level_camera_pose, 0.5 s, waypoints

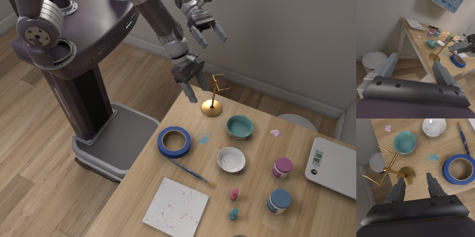R 67 743 631, 41 85 -33, -63 1 -78, 56. L 138 743 896, 52 29 -80, -79 -19 -58, 94. Camera 1610, 0 82 58, 100 0 0
R517686408541585467437501422056 L534686474552529420421481442094

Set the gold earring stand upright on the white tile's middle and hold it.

R521694421555561443428501431056
